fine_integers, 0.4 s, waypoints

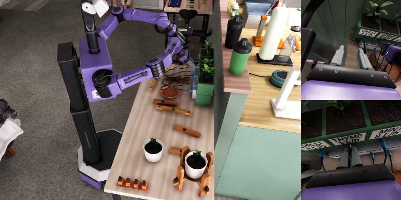R 683 -36 127, 63 -31 -71, -43 -90 0, 11. L 669 164 213, 66 -31 -69, -43 -90 0, 42. Base. Camera 49 -1292 1086, 18 71 -68, 97 -26 -1
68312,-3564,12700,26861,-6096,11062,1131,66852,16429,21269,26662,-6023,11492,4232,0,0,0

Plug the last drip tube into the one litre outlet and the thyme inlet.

69629,-4437,12567,26757,-6101,11319,0,66865,16415,21269,26664,-6055,11482,4232,-12,0,5
